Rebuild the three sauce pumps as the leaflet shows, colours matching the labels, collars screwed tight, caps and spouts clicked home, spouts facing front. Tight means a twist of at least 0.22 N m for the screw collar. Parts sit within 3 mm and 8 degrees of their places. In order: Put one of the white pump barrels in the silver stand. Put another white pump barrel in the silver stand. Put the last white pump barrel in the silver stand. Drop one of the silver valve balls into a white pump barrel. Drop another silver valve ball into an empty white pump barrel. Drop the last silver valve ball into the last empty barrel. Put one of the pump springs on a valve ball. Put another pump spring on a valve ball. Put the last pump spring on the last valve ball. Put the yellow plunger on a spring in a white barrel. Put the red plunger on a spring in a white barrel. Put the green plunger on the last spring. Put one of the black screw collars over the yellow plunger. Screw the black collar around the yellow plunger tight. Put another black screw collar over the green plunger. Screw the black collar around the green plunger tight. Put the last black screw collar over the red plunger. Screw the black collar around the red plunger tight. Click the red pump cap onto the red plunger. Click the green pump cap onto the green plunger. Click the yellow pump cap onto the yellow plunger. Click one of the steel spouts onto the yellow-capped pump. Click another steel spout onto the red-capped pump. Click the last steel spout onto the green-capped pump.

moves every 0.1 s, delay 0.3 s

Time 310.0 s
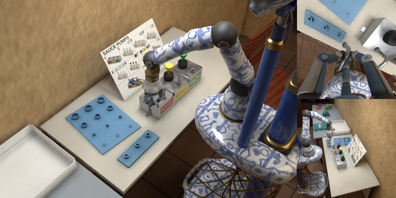C546 R504783525500600498565502576001t500489646i507505645m494502644e569674505

R533490548t500515491i480489485m519491486
R533492549t500517490i478488483m521490484
R533495549i480489484m520490485
R533497549502500500500t500514492i481490486m518491487
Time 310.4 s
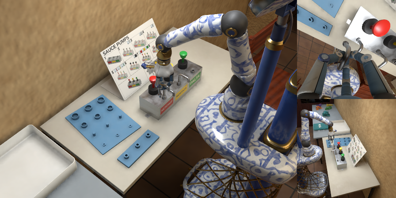C546 R517778545500600498565502576000t500491645i506503645m495501644e578671513

R533499549t500513493i483490488m517492489
R533501548t500512494i484491489m516493490
R533504549t500511494i485492490m515493491
R533507549t500510495i486492491m514494492
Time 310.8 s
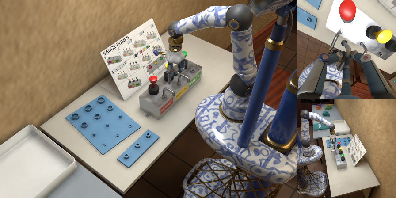C546 R531776565500600498565501576000t500492645i505503644m495501644e581670519

R532511547t500508496i489494493m511495494
R531515546t500505497i492495495m508497496
R529522543501499500500t500504498i494497497m506498497
R525528537t500502499i496498498m504499499
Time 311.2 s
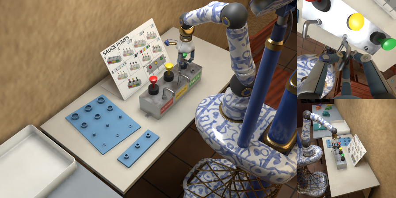C546 R544778585500600499565501576000t500492645i506503645m495501644e573672525

R517529524t500502499i497499498m503500499
R509525513t500501500i498499499m502500500
R503514504
Rt500501500i500500499m500501500
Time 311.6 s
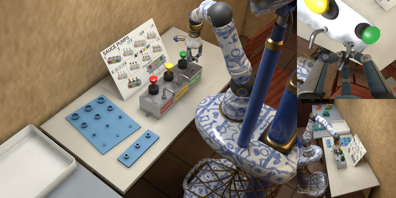C546 R556788602500600499565501576000t500491646i506503646m494502645e563679537

Rt500499500i502501501m497503501
hold
R500500500
hold
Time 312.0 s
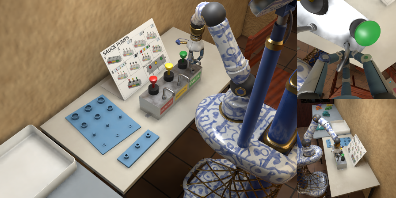C546 R557793604500600499565500576001t500490646i507504646m493503646e561680540

hold
hold
Rt500501500
hold
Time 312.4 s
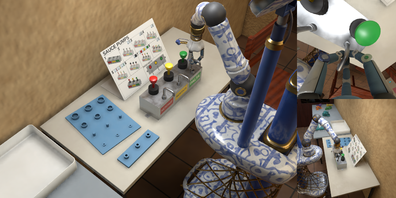C546 R557793604500600499565500576005t500489646i509505647m491505647e561680540

hold
hold
hold
R500497500
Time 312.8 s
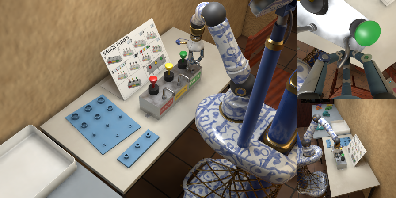C546 R557793604500600499565500576005t500489647i509505647m491505647e561680540

R501495500501500499500t500501500
R502494499i501500500
R504494499501500498500
R506495499501500497500
